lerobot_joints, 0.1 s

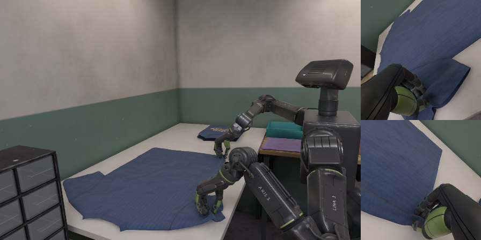R joints 105 36 -105 119 -121 74 -92, 471 -87 16, 2 1 -100, 100 4 2, 9, tips 15 32 125, 21 55 126, 4 57 125, -12 57 122, -28 59 109. L joints -9 56 36 133 61 -95 21, 350 398 16, 1 0 -100, -100 -4 -1, 7, tips 14 -36 125, 21 -58 126, 4 -57 126, -12 -58 122, -28 -58 109. Torso joints 219. Base. Camera 96 1051 461, 47 -86 -20, -88 -47 -4
{"right_j1.pos": 104.9, "right_j2.pos": 36.0, "right_j3.pos": -104.6, "right_j4.pos": 119.3, "right_j5.pos": -121.0, "right_j6.pos": 74.3, "right_j7.pos": -91.6, "right_grip.pos": 10, "right_thumb_x.pos": 15.4, "right_thumb_y.pos": 31.8, "right_thumb_z.pos": 124.8, "right_index_x.pos": 21.0, "right_index_y.pos": 54.8, "right_index_z.pos": 126.0, "right_middle_x.pos": 4.2, "right_middle_y.pos": 57.1, "right_middle_z.pos": 125.2, "right_ring_x.pos": -12.5, "right_ring_y.pos": 56.7, "right_ring_z.pos": 121.9, "right_little_x.pos": -28.0, "right_little_y.pos": 58.9, "right_little_z.pos": 109.4, "left_j1.pos": -8.9, "left_j2.pos": 55.8, "left_j3.pos": 35.6, "left_j4.pos": 133.4, "left_j5.pos": 61.3, "left_j6.pos": -95.4, "left_j7.pos": 21.2, "left_grip.pos": 7, "left_thumb_x.pos": 14.4, "left_thumb_y.pos": -35.7, "left_thumb_z.pos": 125.0, "left_index_x.pos": 20.8, "left_index_y.pos": -57.6, "left_index_z.pos": 125.7, "left_middle_x.pos": 4.1, "left_middle_y.pos": -57.5, "left_middle_z.pos": 125.5, "left_ring_x.pos": -12.5, "left_ring_y.pos": -57.6, "left_ring_z.pos": 121.9, "left_little_x.pos": -28.1, "left_little_y.pos": -58.3, "left_little_z.pos": 109.4, "t1.pos": 219.0, "forward.pos": 0.0, "left.pos": 0.0, "turn_left.pos": 0.0}

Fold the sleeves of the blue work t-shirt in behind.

{"right_j1.pos": 104.4, "right_j2.pos": 35.7, "right_j3.pos": -104.9, "right_j4.pos": 118.6, "right_j5.pos": -121.2, "right_j6.pos": 73.9, "right_j7.pos": -91.9, "right_grip.pos": 0, "right_thumb_x.pos": 15.4, "right_thumb_y.pos": 37.8, "right_thumb_z.pos": 124.8, "right_index_x.pos": 21.0, "right_index_y.pos": 47.8, "right_index_z.pos": 125.0, "right_middle_x.pos": 4.2, "right_middle_y.pos": 52.1, "right_middle_z.pos": 125.2, "right_ring_x.pos": -12.5, "right_ring_y.pos": 50.7, "right_ring_z.pos": 121.9, "right_little_x.pos": -27.0, "right_little_y.pos": 52.9, "right_little_z.pos": 109.4, "left_j1.pos": -8.5, "left_j2.pos": 56.0, "left_j3.pos": 34.5, "left_j4.pos": 132.8, "left_j5.pos": 60.9, "left_j6.pos": -94.7, "left_j7.pos": 21.3, "left_grip.pos": 0, "left_thumb_x.pos": 15.4, "left_thumb_y.pos": -41.7, "left_thumb_z.pos": 125.0, "left_index_x.pos": 20.8, "left_index_y.pos": -51.6, "left_index_z.pos": 125.7, "left_middle_x.pos": 4.1, "left_middle_y.pos": -53.1, "left_middle_z.pos": 125.6, "left_ring_x.pos": -12.5, "left_ring_y.pos": -51.6, "left_ring_z.pos": 121.9, "left_little_x.pos": -27.1, "left_little_y.pos": -52.3, "left_little_z.pos": 109.4, "t1.pos": 218.8, "forward.pos": 0.2, "left.pos": 0.0, "turn_left.pos": 0.0}
